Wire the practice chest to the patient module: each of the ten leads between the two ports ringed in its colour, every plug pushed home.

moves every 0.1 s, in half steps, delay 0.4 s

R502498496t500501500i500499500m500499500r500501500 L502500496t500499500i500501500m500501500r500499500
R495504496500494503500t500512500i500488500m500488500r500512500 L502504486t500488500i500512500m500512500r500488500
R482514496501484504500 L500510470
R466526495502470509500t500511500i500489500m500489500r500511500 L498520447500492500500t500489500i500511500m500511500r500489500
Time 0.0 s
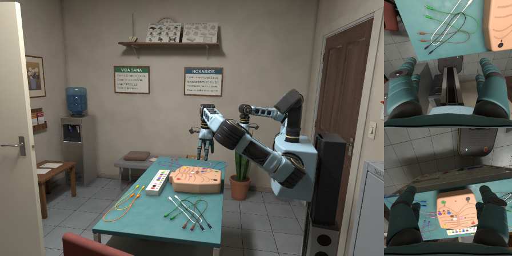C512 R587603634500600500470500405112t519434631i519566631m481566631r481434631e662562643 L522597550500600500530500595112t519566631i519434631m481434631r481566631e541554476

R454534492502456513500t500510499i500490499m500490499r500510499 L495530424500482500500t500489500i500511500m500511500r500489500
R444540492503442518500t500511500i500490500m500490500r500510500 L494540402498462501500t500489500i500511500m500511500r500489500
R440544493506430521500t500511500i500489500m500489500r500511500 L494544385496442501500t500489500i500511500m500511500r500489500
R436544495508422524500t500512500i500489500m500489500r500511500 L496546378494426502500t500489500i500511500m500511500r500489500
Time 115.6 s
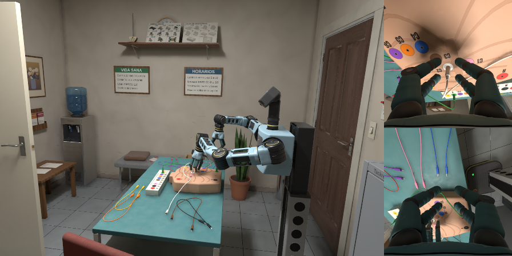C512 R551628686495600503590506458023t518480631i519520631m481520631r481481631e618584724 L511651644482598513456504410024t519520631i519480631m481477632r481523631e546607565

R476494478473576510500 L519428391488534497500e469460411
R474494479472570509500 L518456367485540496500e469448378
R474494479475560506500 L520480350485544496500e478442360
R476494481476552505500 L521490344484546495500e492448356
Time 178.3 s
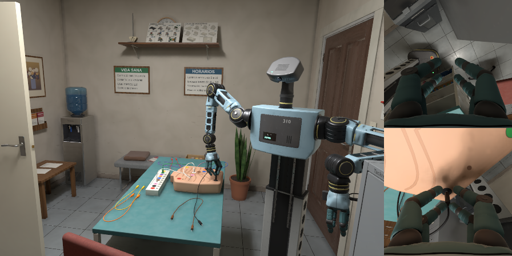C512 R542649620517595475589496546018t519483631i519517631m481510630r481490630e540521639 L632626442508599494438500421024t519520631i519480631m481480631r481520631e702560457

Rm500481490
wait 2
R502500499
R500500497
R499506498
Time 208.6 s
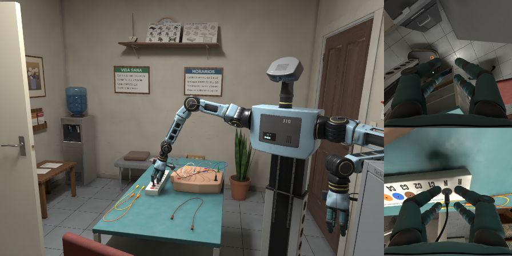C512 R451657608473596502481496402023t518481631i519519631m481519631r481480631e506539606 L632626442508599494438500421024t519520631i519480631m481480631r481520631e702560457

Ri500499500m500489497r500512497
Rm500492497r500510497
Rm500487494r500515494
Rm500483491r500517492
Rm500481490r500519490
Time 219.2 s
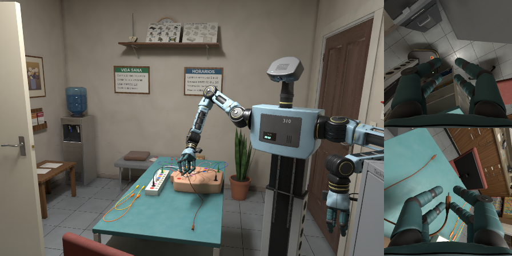C512 R496627568480565427435435460017t518483631i519517631m481510630r481488631e535527639 L632626442508599494438500421024t519520631i519480631m481480631r481520631e702560457

R545508644546444548500
R544508647545444544500e547474493
R544506647545444541500e516470481
R543504648545446537500e495472476
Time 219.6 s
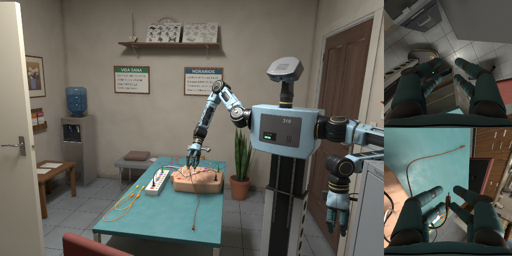C512 R505627595475576440481435426017t518483631i519517631m481510630r481488631e549518641 L632626442508599494438500421024t519520631i519480631m481480631r481520631e702560457

R540504650545446534500e489482486
R538508649542448529500e484498495
R538516641539452526500e478512504
R530540614536458521500e475532516
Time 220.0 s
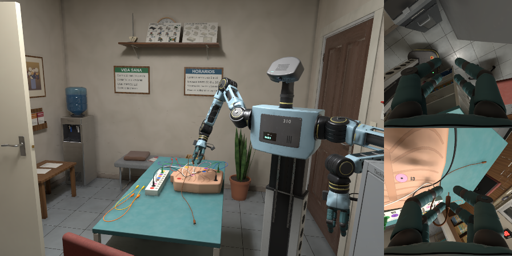C512 R513628621472583452524458413017t518483631i519517631m481510630r481488631e558514641 L632626442508599494438500421024t519520631i519480631m481480631r481520631e702560457

R521564582530466517500e476550528
R512576546523476510500
R505574524515484506500
R502560509
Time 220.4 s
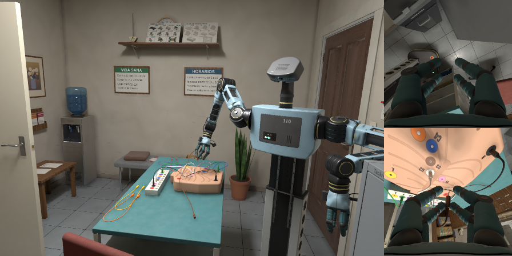C512 R520630646469588464556486418017t518483631i519517631m481510630r481488631e556512640 L632626442508599494438500421024t519520631i519480631m481480631r481520631e702560457

R501544504
R501524502
hold
R502502499502500499500
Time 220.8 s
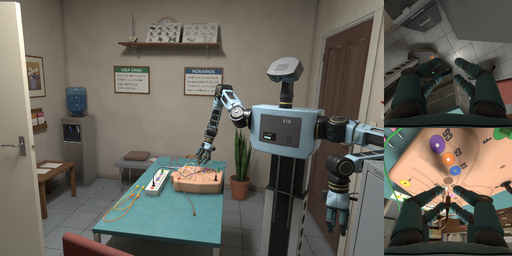C512 R521643654468590470568499426017t518483631i519517631m481510630r481488631e553522645 L632626442508599494438500421024t519520631i519480631m481480631r481520631e702560457

hold
hold
hold
R503504500502500503500
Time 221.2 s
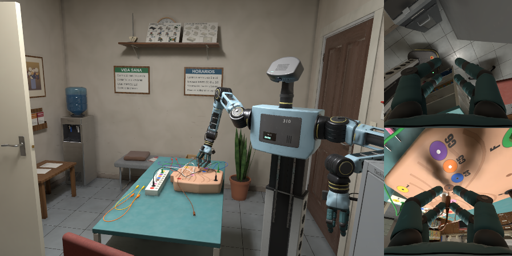C512 R521647655468590470568500427017t518483631i519517631m481510630r481488631e553527647 L632626442508599494438500421024t519520631i519480631m481480631r481520631e702560457

R504508499505500506500
R506510498508500507500
R505512496508500507500
R503512498
R502512499
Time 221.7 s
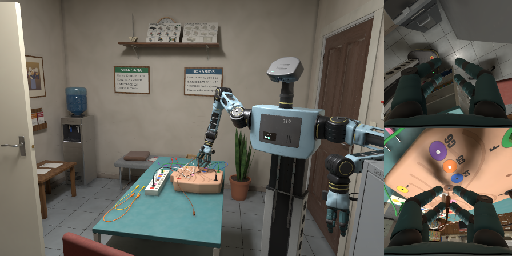C512 R521648654468590471568501427017t518483631i519517631m481510630r481488631e553527647 L632626442508599494438500421024t519520631i519480631m481480631r481520631e702560457

R502510499
R500508500
R500506500
R501504502
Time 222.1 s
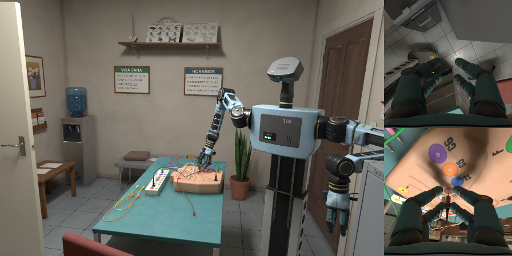C512 R522650654464590475568506427017t518483631i519517631m481510630r481488631e558528649 L632626442508599494438500421024t519520631i519480631m481480631r481520631e702560457

hold
R500502500
R500502500
hold
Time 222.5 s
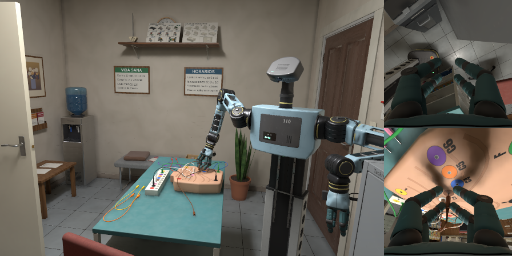C512 R522651654464590475568507427017t518483631i519517631m481510630r481488631e558530650 L632626442508599494438500421024t519520631i519480631m481480631r481520631e702560457

hold
R500504500
R500506500
R500508500
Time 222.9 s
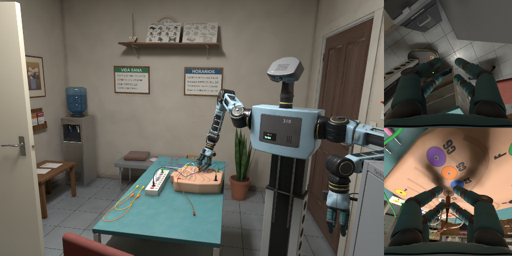C512 R522652654464590475568507427017t518483631i519517631m481510630r481488631e558530650 L632626442508599494438500421024t519520631i519480631m481480631r481520631e702560457

R500510500
R500510500
R498510501
hold
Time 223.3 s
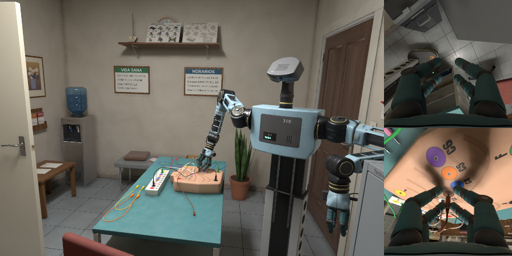C512 R522652654464590475568507427017t518483631i519517631m481510630r481488631e558530650 L632626442508599494438500421024t519520631i519480631m481480631r481520631e702560457

hold
hold
R500504500m500491496r500511496
R500502500500500500500m500497499r500504499
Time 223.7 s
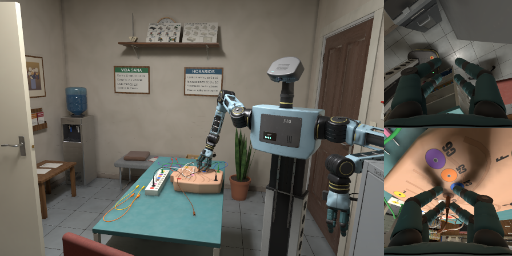C512 R522653654464590475568507427017t518483631i519517631m481510630r481488631e558532651 L632626442508599494438500421024t519520631i519480631m481480631r481520631e702560457

R500500500t500499500i500501500m500501500r500499500
R500496500502500499500t500496500i500504500m500503500r500497500
R499490498507500492500t500497500m500503500r500496500
R496482498512500486500i500502500
R496478498517500482500m500503500r500497500
